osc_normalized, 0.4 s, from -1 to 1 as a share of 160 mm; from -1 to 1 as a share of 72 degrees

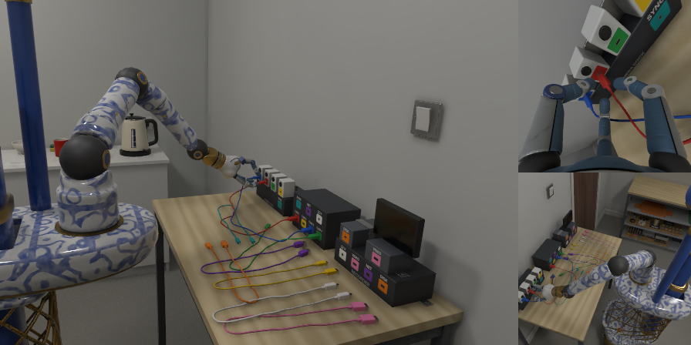R 641 333 96, 87 -1 -50, -50 0 -87, 32, tips 0 -24 147, 21 12 146, -21 12 147. Base. Camera 59 -1050 547, 38 88 -27, 92 -39 4

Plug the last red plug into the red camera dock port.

[-0.014, 0.013, -0.064, 0.007, 0.004, -0.064, 0.75, 0.000, 0.066, 0.001, -0.039, -0.020, 0.001, 0.048, -0.028, 0.001, 0.000, 0.000, 0.000]
